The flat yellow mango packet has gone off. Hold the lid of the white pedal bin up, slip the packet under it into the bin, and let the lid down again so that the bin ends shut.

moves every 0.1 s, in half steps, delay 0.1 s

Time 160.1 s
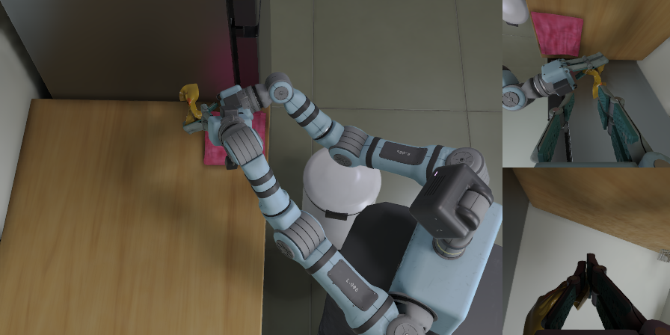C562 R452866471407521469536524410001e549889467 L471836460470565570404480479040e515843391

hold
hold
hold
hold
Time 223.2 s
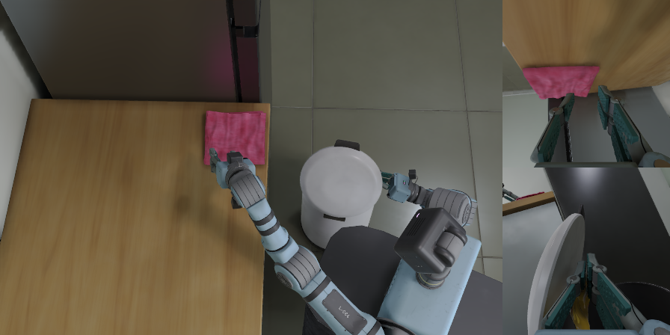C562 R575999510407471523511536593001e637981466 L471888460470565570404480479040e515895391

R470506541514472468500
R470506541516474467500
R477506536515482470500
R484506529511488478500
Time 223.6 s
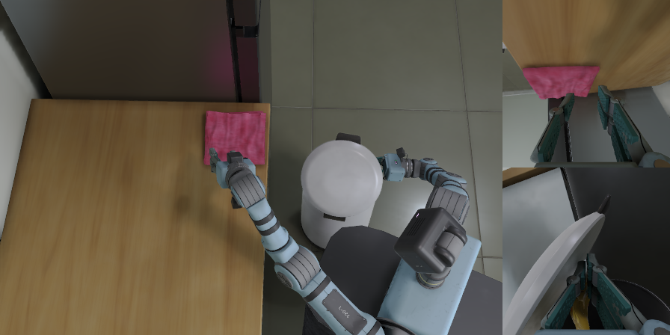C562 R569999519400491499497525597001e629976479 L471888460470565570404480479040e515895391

R490504514506494488500
hold
hold
hold
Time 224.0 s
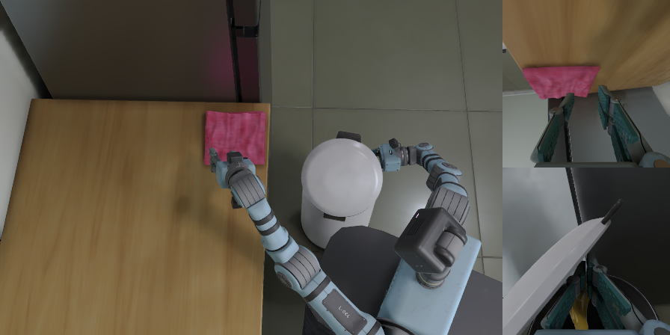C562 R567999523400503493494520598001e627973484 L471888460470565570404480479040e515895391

hold
hold
R499498498
hold
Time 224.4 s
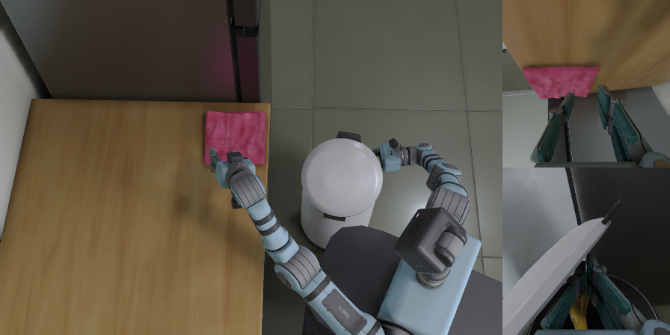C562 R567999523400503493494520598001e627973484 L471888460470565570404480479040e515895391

R499498498
hold
hold
hold
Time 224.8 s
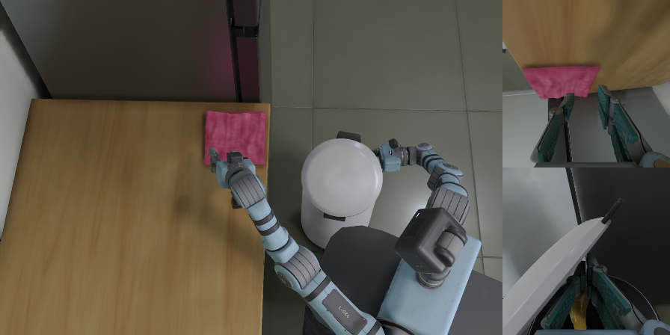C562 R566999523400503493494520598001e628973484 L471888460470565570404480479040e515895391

hold
hold
hold
hold
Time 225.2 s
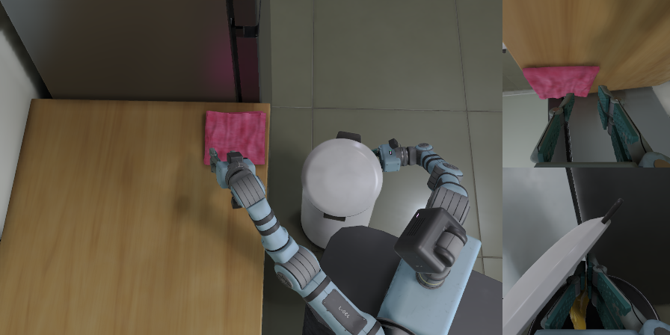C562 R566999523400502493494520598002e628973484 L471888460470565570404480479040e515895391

hold
hold
hold
hold
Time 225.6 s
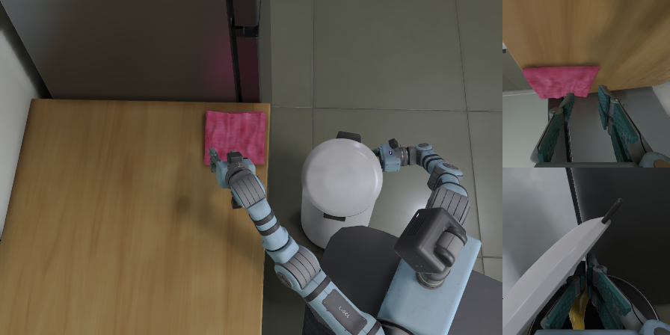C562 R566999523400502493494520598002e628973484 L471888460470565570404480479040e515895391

hold
R500500500501500502536
hold
R499498498500500500500
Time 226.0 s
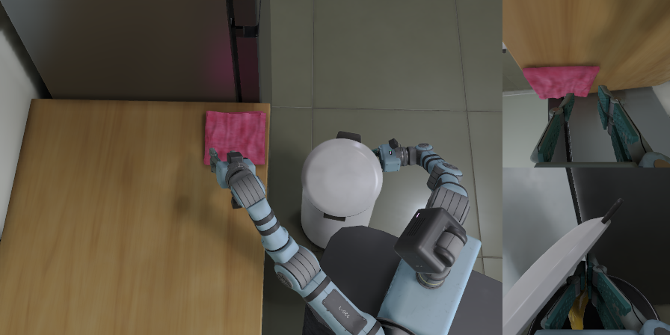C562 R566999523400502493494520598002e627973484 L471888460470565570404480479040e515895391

hold
hold
hold
R502500499
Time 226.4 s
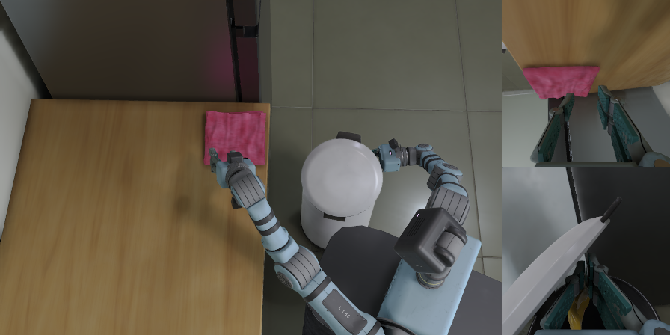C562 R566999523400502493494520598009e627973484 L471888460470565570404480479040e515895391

hold
hold
hold
hold
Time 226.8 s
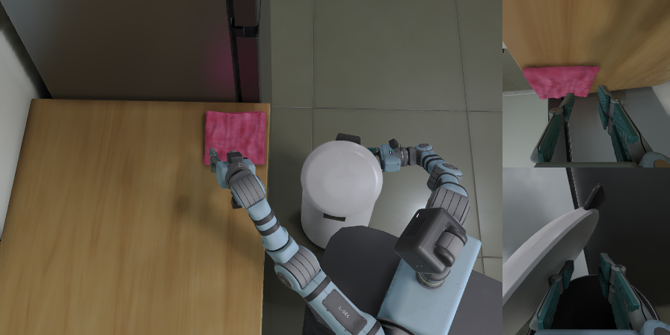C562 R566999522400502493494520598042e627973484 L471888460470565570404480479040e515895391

hold
hold
hold
hold
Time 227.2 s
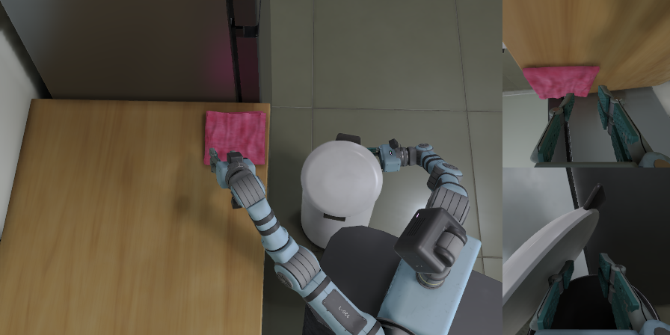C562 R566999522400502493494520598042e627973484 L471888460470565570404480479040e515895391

hold
hold
hold
hold
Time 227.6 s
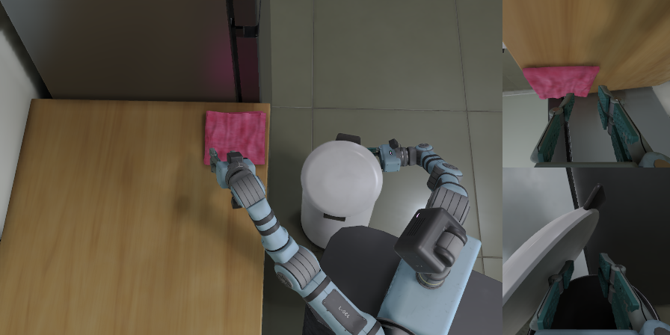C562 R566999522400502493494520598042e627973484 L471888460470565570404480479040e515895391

hold
hold
hold
hold
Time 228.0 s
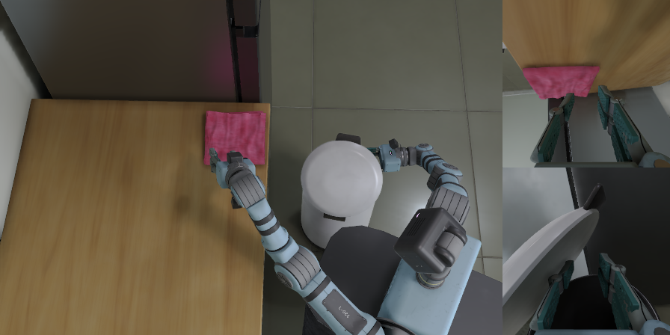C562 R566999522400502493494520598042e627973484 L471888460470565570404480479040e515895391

hold
hold
hold
R511504502498504497500
R525508504495508493500
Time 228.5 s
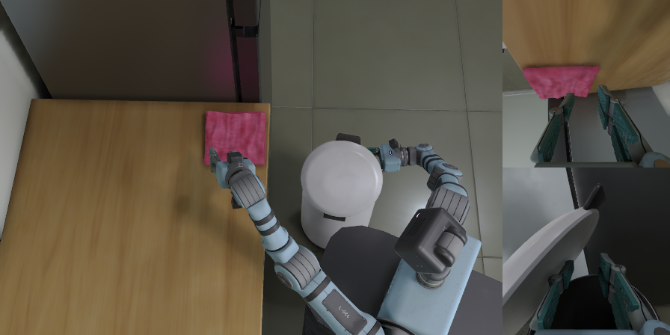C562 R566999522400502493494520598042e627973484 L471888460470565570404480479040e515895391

R541514506491512491500
R553518506486516488505
R556522507481520487500
R555526505475522486511
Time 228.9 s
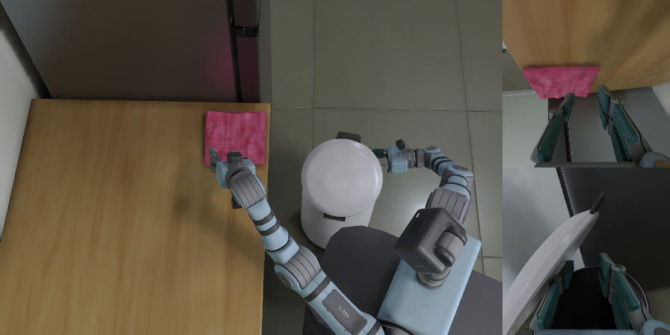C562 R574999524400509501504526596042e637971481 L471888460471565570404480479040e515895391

R553530502468524486500
R548532498461526486506
R541532493456528489500
R535530490457528494505
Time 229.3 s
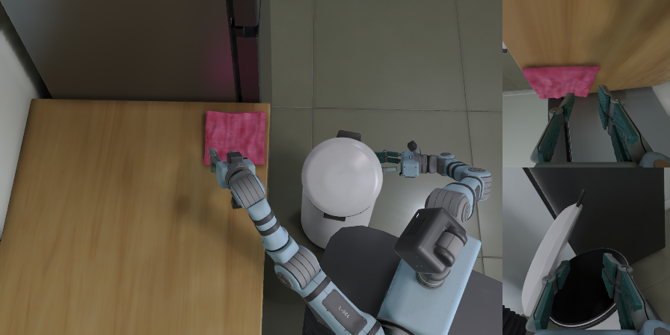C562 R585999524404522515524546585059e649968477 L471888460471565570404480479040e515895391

R528528488456526497500
R524526485454526501503
R518524485455526502500
R516524484458526503503
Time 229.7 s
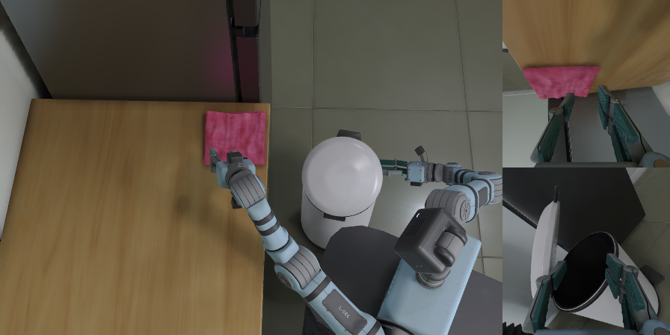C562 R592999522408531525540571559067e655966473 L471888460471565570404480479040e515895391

R510522483456528504500
R506522481456528507500
R503522480456526507500
R501522480457526508505
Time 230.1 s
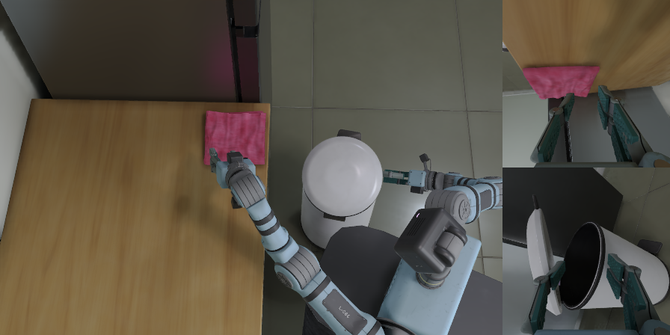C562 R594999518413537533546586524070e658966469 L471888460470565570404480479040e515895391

R499520478457528508500
R499520478461524508500
R502524486476514505500
R505528497
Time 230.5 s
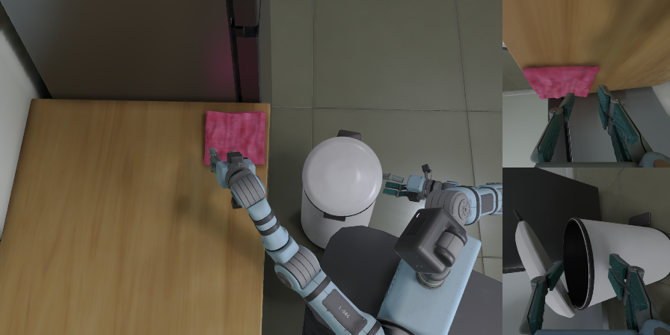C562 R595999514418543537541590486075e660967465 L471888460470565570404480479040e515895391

R504528499
R504522499
R503516498
R502510499
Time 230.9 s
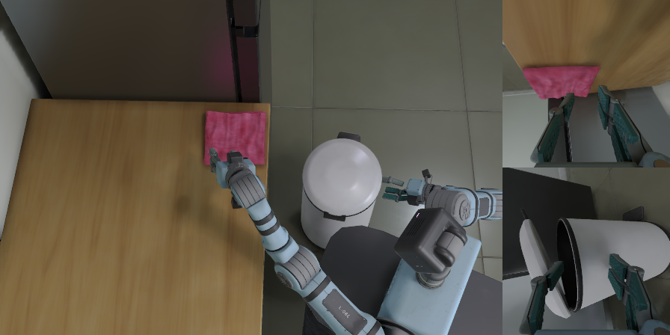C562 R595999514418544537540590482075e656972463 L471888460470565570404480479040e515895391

R500504500
hold
hold
hold
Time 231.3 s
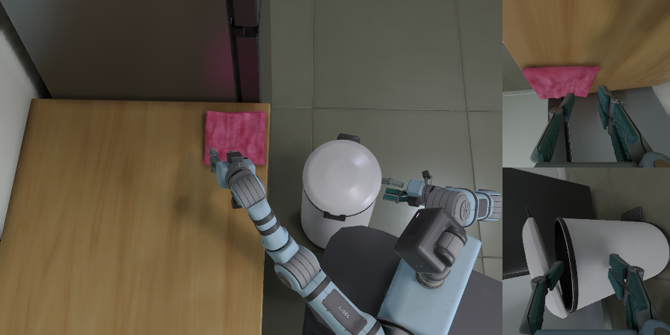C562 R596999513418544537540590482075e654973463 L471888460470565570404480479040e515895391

R506506501
R508510501
R510510500
R509508499
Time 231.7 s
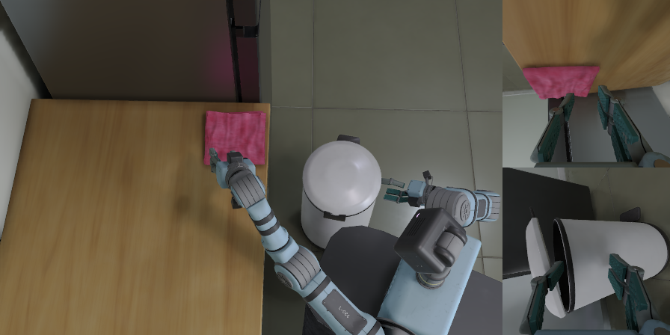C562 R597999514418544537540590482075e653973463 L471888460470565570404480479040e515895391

R507506500
R507504500
R507504500
R504506499
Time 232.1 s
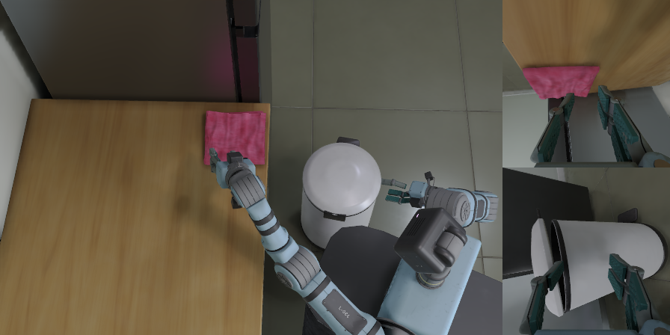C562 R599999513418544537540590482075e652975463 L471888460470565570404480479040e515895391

R503508500
R502508499
R502510499
R503510500
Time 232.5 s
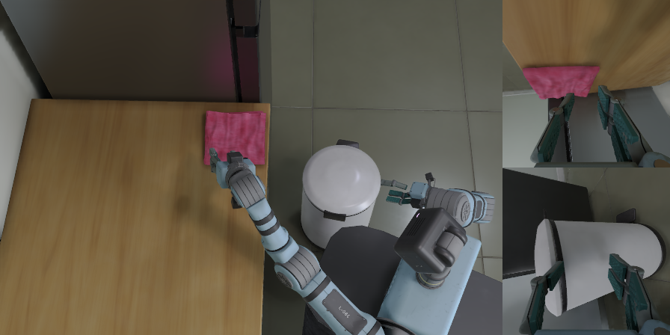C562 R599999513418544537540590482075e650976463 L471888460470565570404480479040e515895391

R507506500
R513502498
R526492492
R538482485500500500540
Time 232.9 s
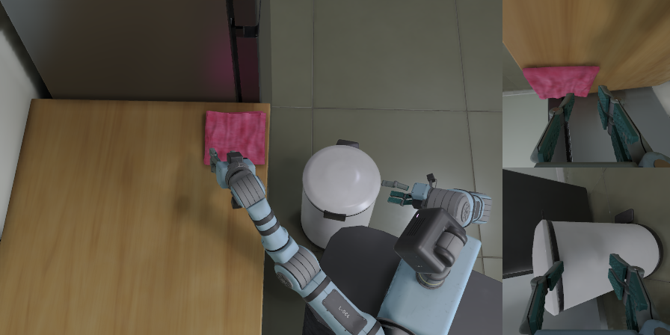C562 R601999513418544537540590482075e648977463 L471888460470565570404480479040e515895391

R548474478498500501540
R552472476500500500540
R545474481500500500535
R534480486
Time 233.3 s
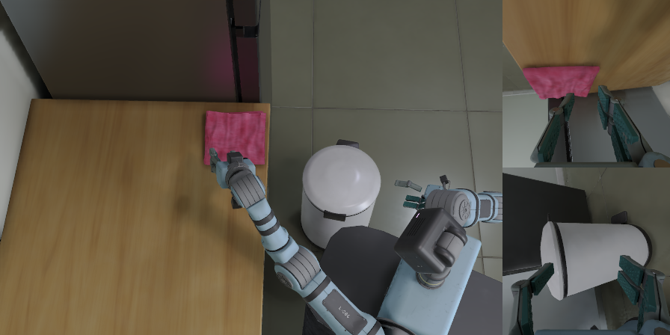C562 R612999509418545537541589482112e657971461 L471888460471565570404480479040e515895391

R519490492
R505496497501500502500
hold
hold
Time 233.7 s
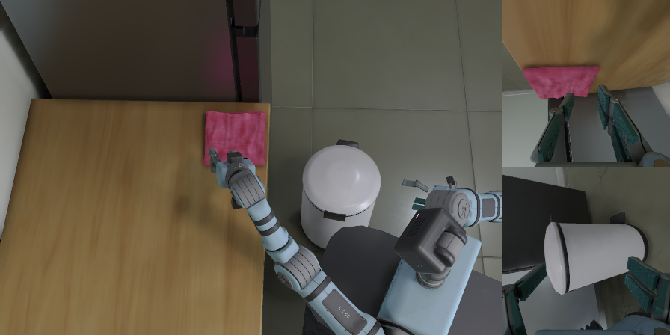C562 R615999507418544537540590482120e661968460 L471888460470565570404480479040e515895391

hold
hold
hold
R501500502
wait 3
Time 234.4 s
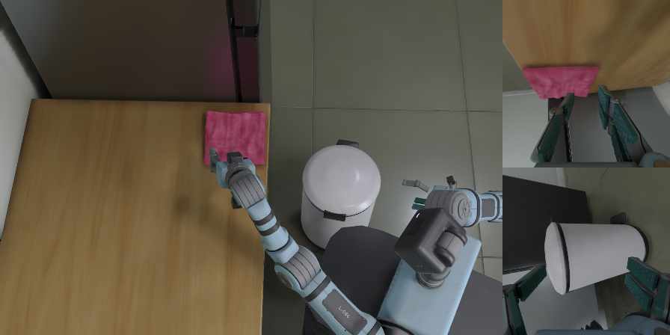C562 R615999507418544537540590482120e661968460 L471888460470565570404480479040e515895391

hold
hold
hold
hold
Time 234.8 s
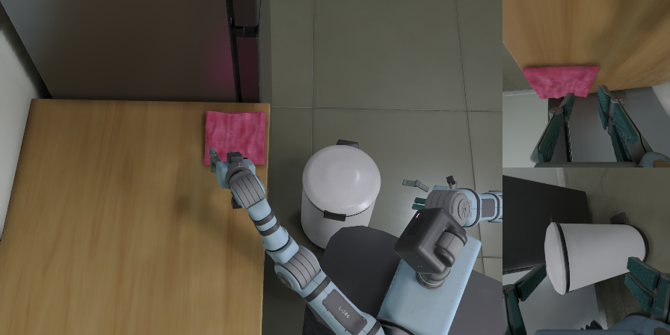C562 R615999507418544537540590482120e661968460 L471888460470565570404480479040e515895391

hold
hold
hold
hold
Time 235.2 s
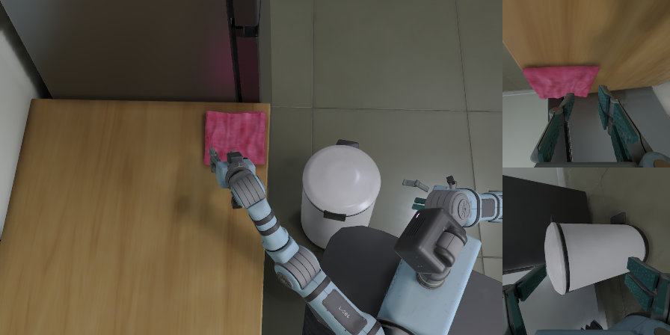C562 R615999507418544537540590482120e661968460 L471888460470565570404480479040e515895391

done
